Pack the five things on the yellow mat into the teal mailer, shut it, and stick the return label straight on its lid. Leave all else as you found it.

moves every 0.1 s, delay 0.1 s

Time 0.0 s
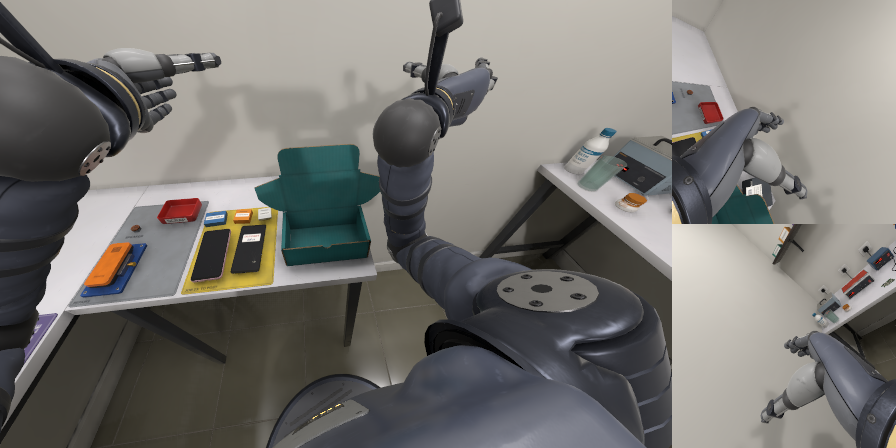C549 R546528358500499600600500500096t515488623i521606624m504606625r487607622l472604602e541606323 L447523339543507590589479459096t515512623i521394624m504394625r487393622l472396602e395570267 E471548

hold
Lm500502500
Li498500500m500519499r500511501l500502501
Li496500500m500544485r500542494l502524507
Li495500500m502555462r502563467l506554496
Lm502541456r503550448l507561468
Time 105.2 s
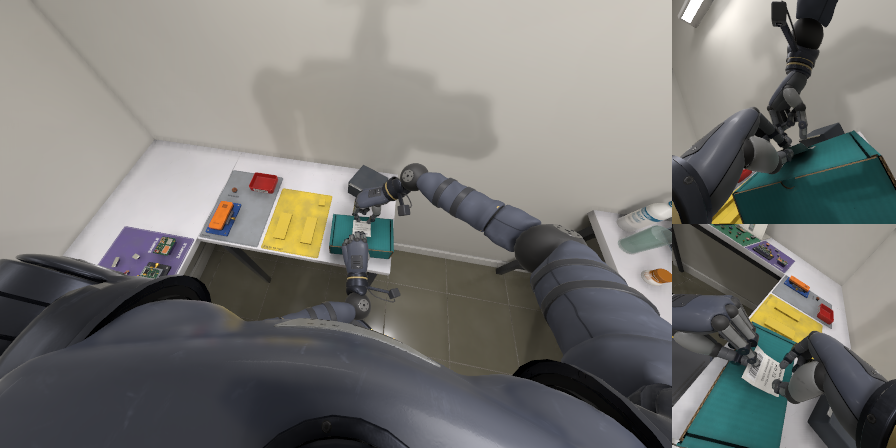C563 R524665337495599483402499521009t515529625i515564625m506544574r490540566l479539560e593594282 L521667323512553584512583446000t515460623i517449625m506455563r490457556l478458551e448631244 E512562

hold
hold
R500505499 Lt502495499i501506498
R500510499 Lt500499500i500499500
R500512500 Lt500502500i500499500
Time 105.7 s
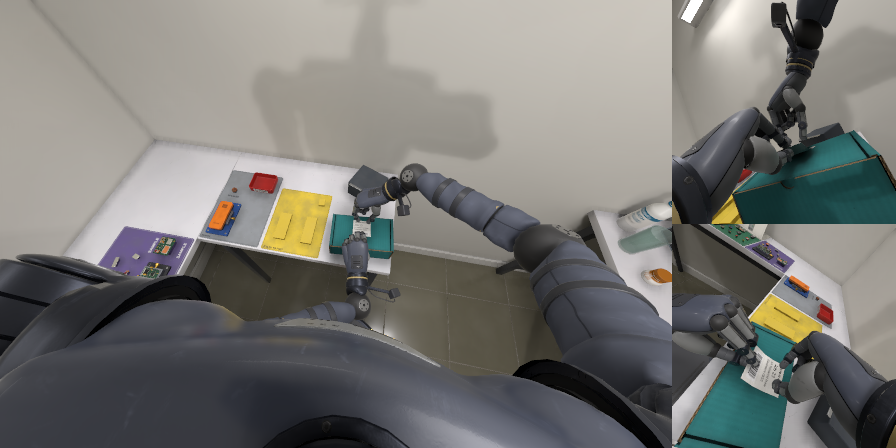C563 R523666337495599484402499521009t515529625i515564625m506544574r490540566l479539560e593594282 L521667324512553584512583446000t515460623i517449625m506455563r490457556l478458551e448631244 E512562

R500510501 Lt500503500i500497500
R499509500 Lt500504500i499497500
R500508500 Lt500507500i499492500m500500502r500501502l500501501
Lt500508500m500502506r500500504l501502505
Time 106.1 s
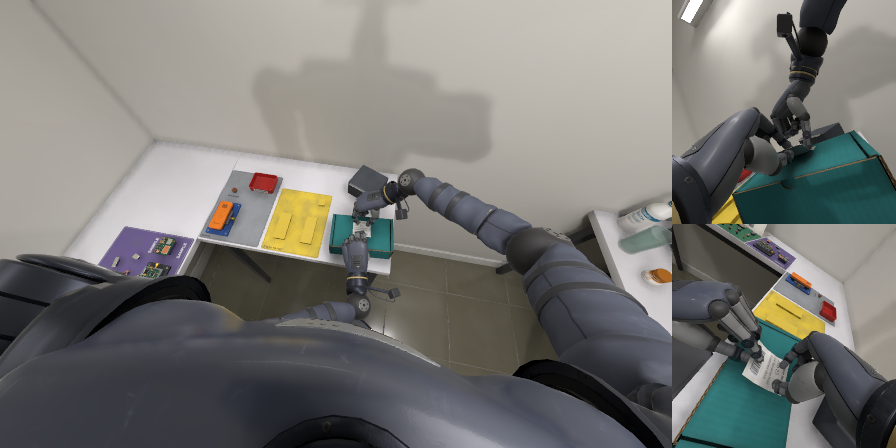C563 R523670337495599484402498521010t515529625i515564625m506544574r490540566l479539560e590596281 L521667323512553584512583446000t515463623i517447625m507455563r490457556l478458551e448631244 E512562

R500504499 Lt500507500i499494500m500501504r500501504l500501503
Lt500505501m500501506r500503504l501502505
Lt500503501m500500505r500502504l501501504
Lm500500505r500501504
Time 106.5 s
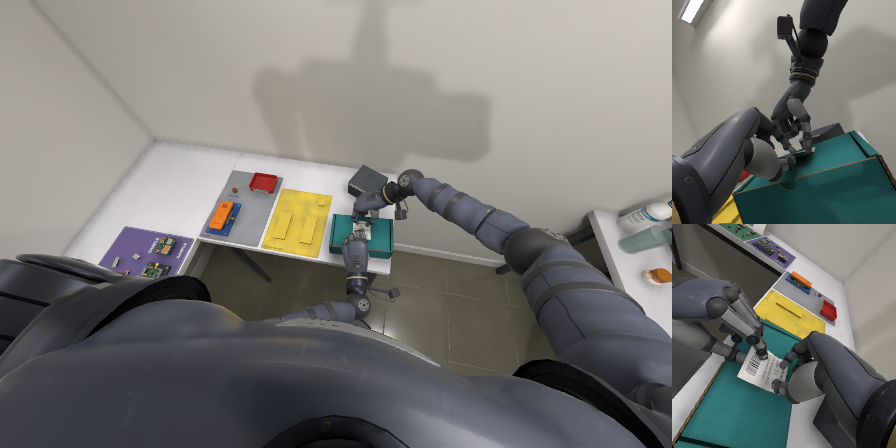C563 R523671337495599484402499521009t515529625i515564625m506544574r490540566l479539560e590597282 L521667324512553584512583446008t515472624i516440625m507456568r490459561l478460555e448631244 E512562

Lr500499503
Lt501499500m500500502r500500502l500500502
Ri499501501 Lt501498500r500500502
hold
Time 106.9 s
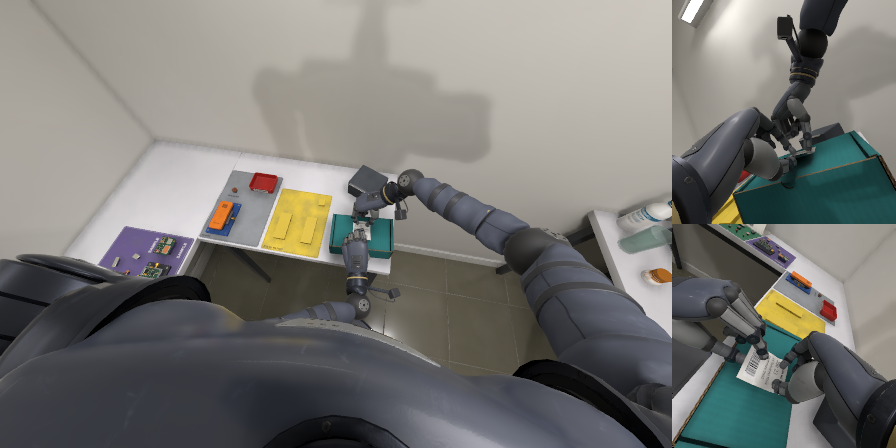C563 R523671337495599484402499521009t515529625i515564625m506544574r490540566l479539560e590596282 L521667324512553584512583446010t515473625i515439625m507456573r490459565l479461559e448631244 E512562

Lt501498500
Rt499500499
hold
L500500500t500499500
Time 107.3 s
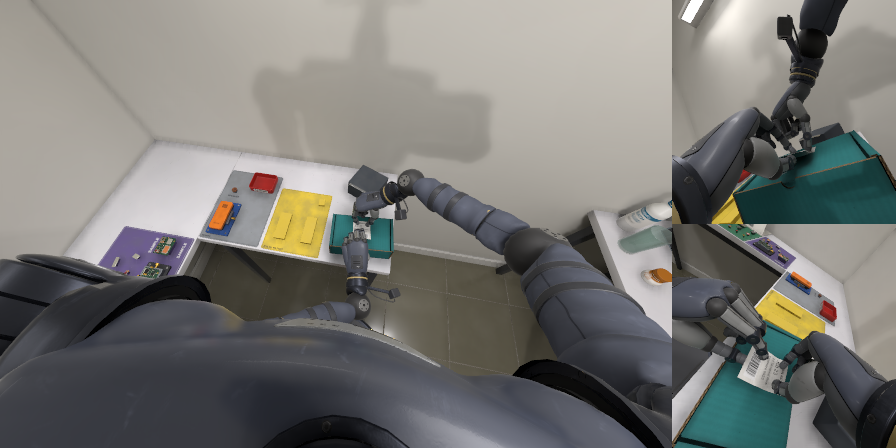C563 R523671337495599484402499521010t515529625i515563626m506543574r490540566l479539560e590597282 L521667324512553584512583446008t515471625i515439625m507456574r490459566l479461560e448631244 E512562

L500500498
Rt500500501i499503500 L500500496
Rt501500501 L500499494
L500498492
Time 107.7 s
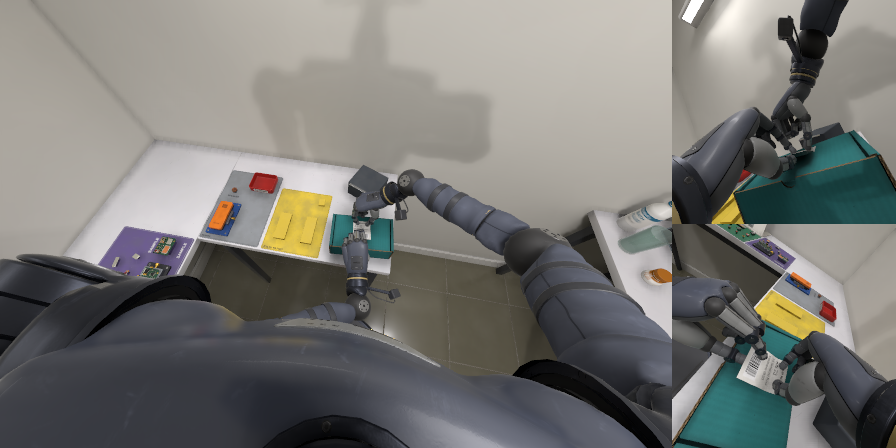C563 R523671337495599484402498521009t514529624i515563625m506543574r490540566l479539560e590597281 L521667323512553584512583446008t515470625i515439625m507456574r490459566l479461560e448631244 E512562

L499498491
Rt498499500i499502501 L499498492
Ri500500501 L499498492t499499499
Ri500499500 L500499492
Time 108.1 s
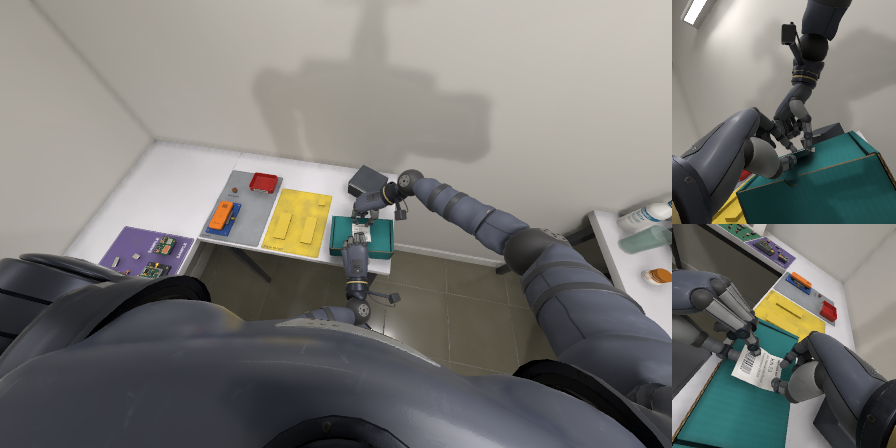C563 R523671337495599484402498521008t517531624i515566626m506544574r490540566l479539560e590597282 L521666320512553584512583446008t516470625i515439625m507456574r490459566l479461560e447631242 E512562

Rt497497500 L499499491t499499499
Rt498498500i500499499 L499498491
Ri500498499 L499498494
hold
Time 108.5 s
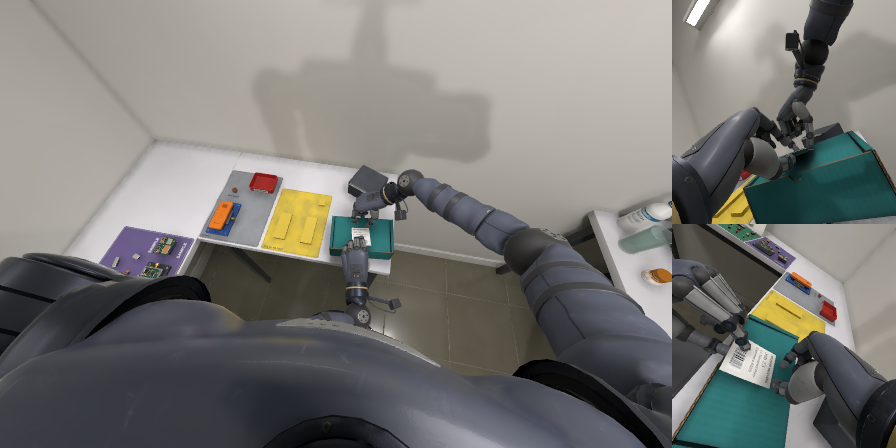C563 R523671337495599484402498521009t516530624i515565626m506544574r490540566l479539560e590597282 L520665316512553584512583446006t515469624i515439625m507456574r490459566l479461560e446631240 E512562

Rt498497501
Ri500501500
hold
Lt500501501
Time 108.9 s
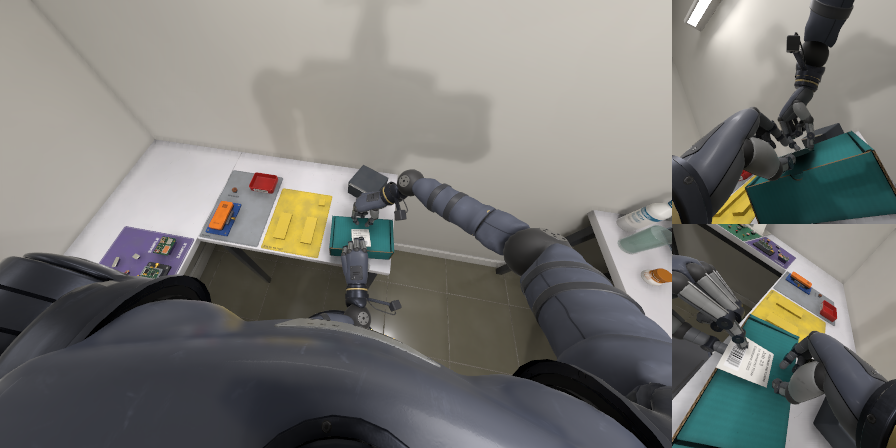C563 R523671337495599484402499521008t515530624i515564625m506544574r490540566l479539560e590597282 L520665316512553584512583446006t515469624i515439625m507456574r490459566l479461560e446631239 E512562

R502499500t498496501 L496498499t500513501i499489500
R502492500 L489493496499502501500t500524500i499481500
R500488495t499498501 L479487492498503502500t501529498i500479500
R498490486t501501500 L469480489498504502500t501524497
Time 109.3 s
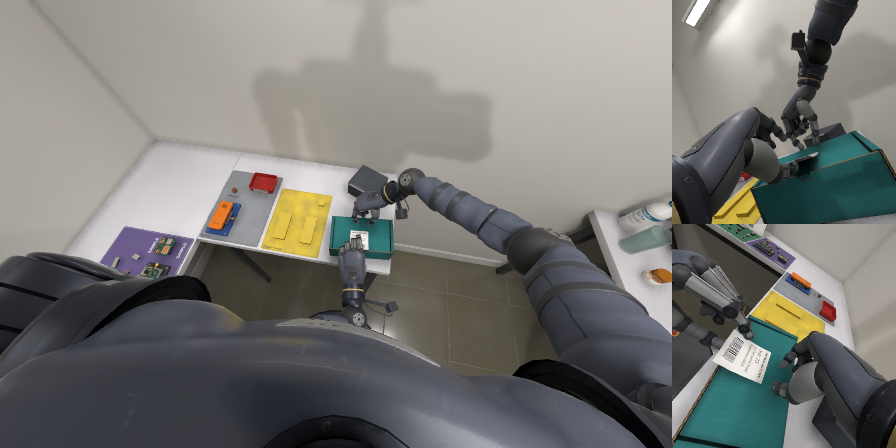C563 R523669337495599484402499521012t513527625i515564625m506544574r490540566l479539560e591596281 L517663314513554583510582444030t515486625i515425625m507456574r490459566l479461560e442630237 E512562

R497498482t502502499e513498494 L461476493498505503500t500516497
R498506485 L457476503498506503500t500508498
R499511492 L456477512497506503500t501500500
R500512497t500501500 L457478519497506504500t501496501
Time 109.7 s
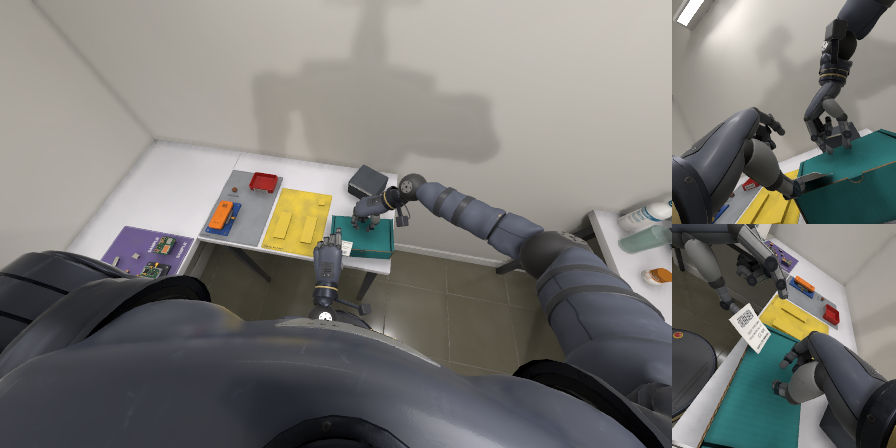C563 R523668331495599484402499521010t515529624i515564625m506544574r490540566l479539560e596595280 L500653314517558579502580441054t516506622i515416625m507456574r490459566l479461560e421626234 E512562

R500509500 L459479521498506503500t501493501
R500504500 L461480520498505503500t502493501
L466483517498504503500t501494501
L475487513498503502500t500495501
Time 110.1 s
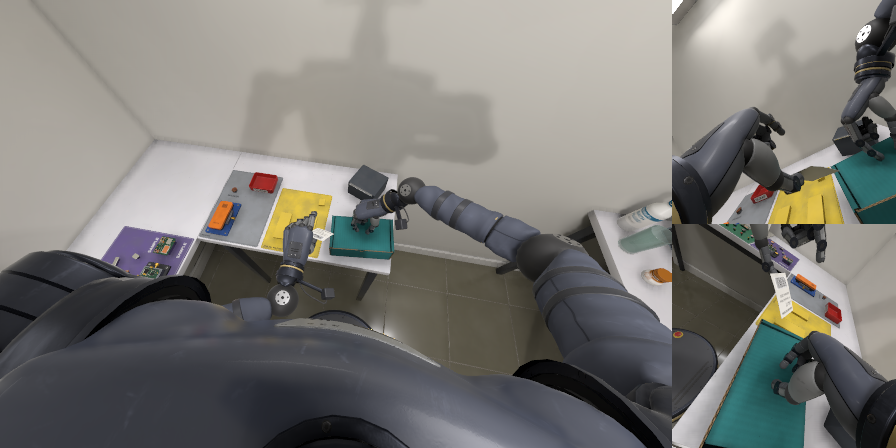C563 R523671330495599484402499521010t516529624i515564625m506544574r490540566l479539560e595596279 L482644322520562575492578438046t517498623i515416625m507456574r490459566l479461560e400617238 E512562

R500500500t499501500 L485492508499502501500t499496501
R501493500 L494497504
R500489495 Lt499498500
R499489487 Lt499498500
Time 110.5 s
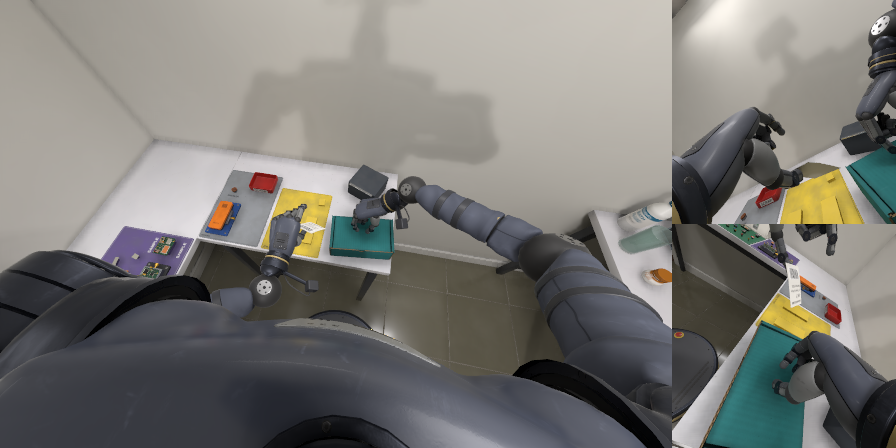C563 R523669330495599484402499521009t515530624i515564625m506544574r490540566l479539560e596596278 L477641324522564574489577437042t517493624i515416625m507456574r490459566l479461560e392611241 E512562

R498496483 Lt499499500
R499506486 Lt498499500
R499512492 Lt498500500
R500512497
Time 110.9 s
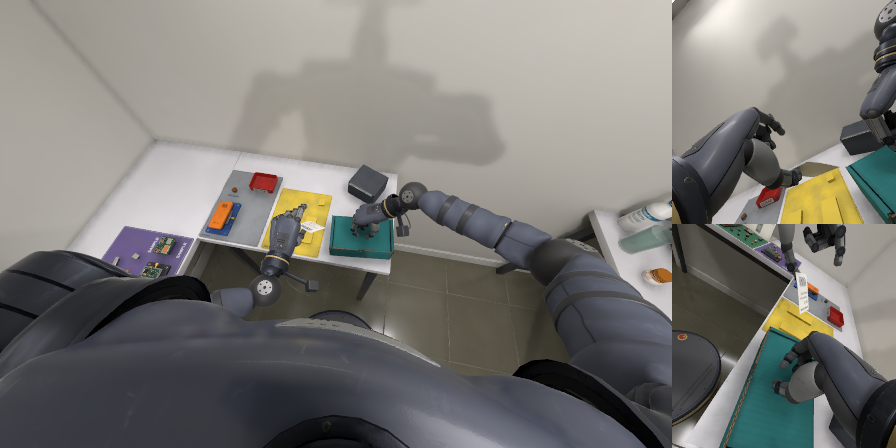C563 R522669324495599484402499521009t515530624i515564625m506544574r490540566l479539560e599596276 L477641325522564574490577437041t515492624i515416625m507456574r490459566l479461560e392611241 E512562

R500508499
hold
R500504499
Rt501499500 Lt501500500
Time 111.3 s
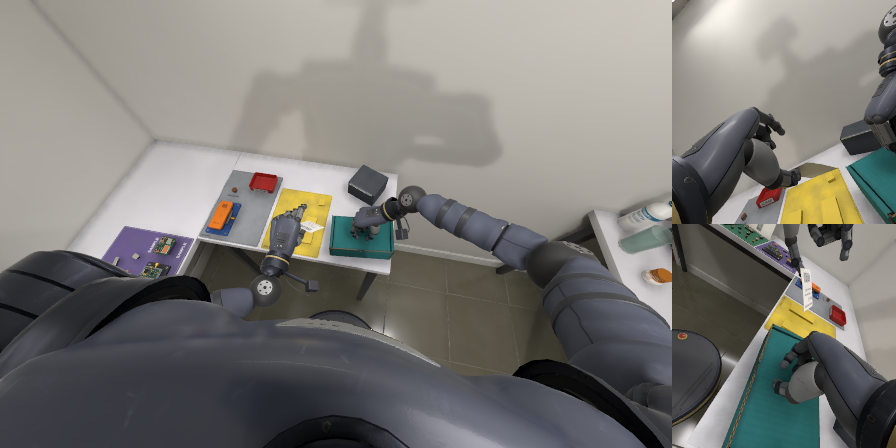C563 R522671324495599484402499521009t514530624i515564625m506544574r490540566l479539560e599597275 L477641325522564574490577437041t514492624i515416625m507456574r490459566l479461560e392611241 E512562

hold
hold
hold
R500503499 L499500501t501500500
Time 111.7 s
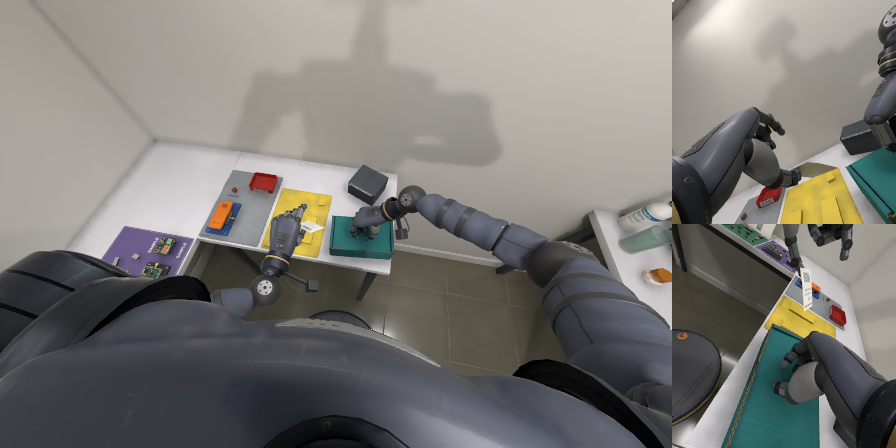C563 R522671324495599484402499521010t515529624i515564625m506544574r490540566l479539560e598597275 L477641324522564574490577437041t515492624i515416625m507456574r490459566l479461560e392611241 E512562

Rt500499501
hold
Lt501501500
hold
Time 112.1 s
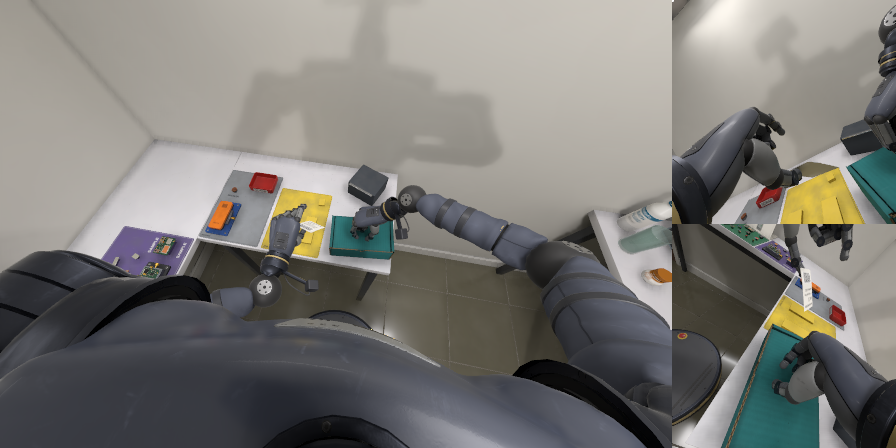C563 R522671324495599484402499521010t515529624i515564625m506544574r490540566l479539560e598597275 L477641325522564574490577437041t516492624i515416625m507456574r490459566l479461560e392611241 E512562

R500502499t500494500i500505500 Lt502505500i500496500
R500493499t500484500i500513500 Lt501515500i500487500
R501482499t501472499i500521500e508489502 Lt501521497i500481499
R505473499501502501500t500473499i499525500 Lt500517497i500485499
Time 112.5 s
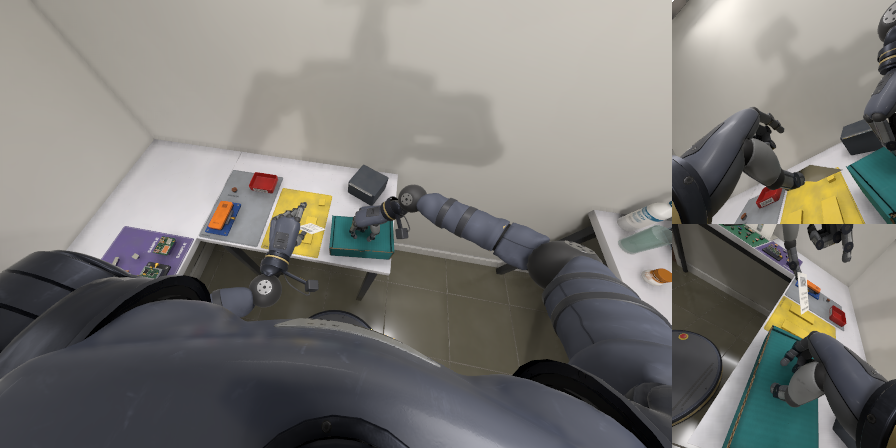C563 R522669323495599484402499521024t515519625i515573625m506544574r490540566l479539560e599597275 L477641325522564574490577437056t517502624i515407626m507456574r490459566l479461560e392611241 E512562

R512471498502504501500t500479500i500523500 Lt501511496i500492498
R525474495505508503500t499484499i500517499
R537478492507513505500t500490498i501512498 Lt500501499
R544480490508515506500t500495499 Lt500498501i500496499
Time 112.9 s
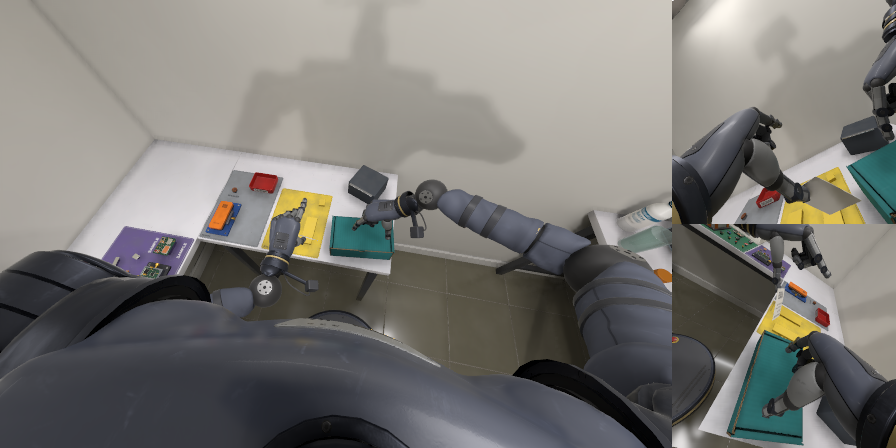C563 R530657322491599490405494530066t515491624i515601625m506544574r490540566l479539560e609591270 L477642325522564574490577437074t518517620i515399625m507456574r490459566l479461560e392611241 E512562

R546481490509515506500i500503499 Lt499495502
R546481490509516506500t500499500e534480451 Lt501494503
R545481490509516506500e529477452 Lt503494502
R543482491509515506500e523477453 Lt501494502
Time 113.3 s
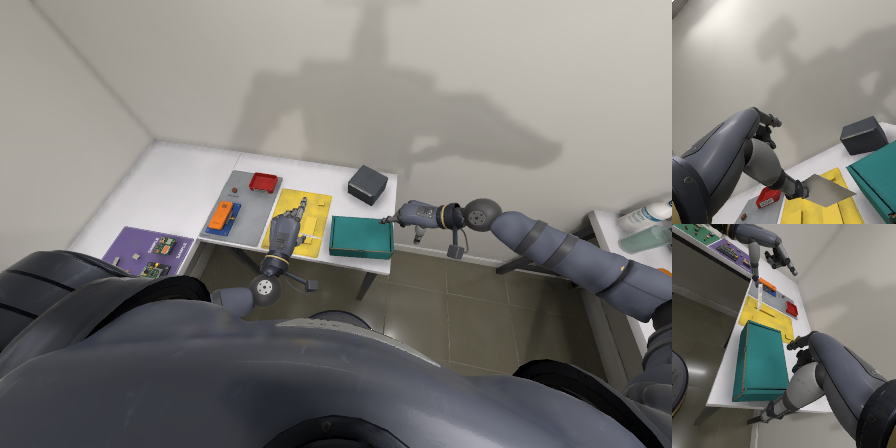C563 R549649318482598507415481550072t515488623i515605624m506544574r490540566l479539560e625583250 L476641325522564574490577437070t518511623i515396624m507456574r490459566l479461560e391611241 E512562

R540483491508514506500 Lt500495501
R532487493506511504500
R522492495504507502500 Lt499498500
R511496498503504501500 Lt499501499
